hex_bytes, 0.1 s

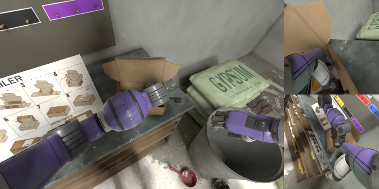R 268 413 150, 6 97 24, -86 -7 50, 33, tips 15 23 124, 21 71 125, 4 71 125, -12 71 121. L 62 539 356, 0 100 2, -1 2 -100, 61, tips 15 -10 124, 21 -86 126, 5 -86 125, -12 -85 121. Base. Head -2 54. Camera 558, 0 81 58, 100 0 0

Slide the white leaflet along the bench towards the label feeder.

800800800800800800A7D80080080080080080080080080080080080080080080080080080050A800800800800800800800800800800800800800800800800800
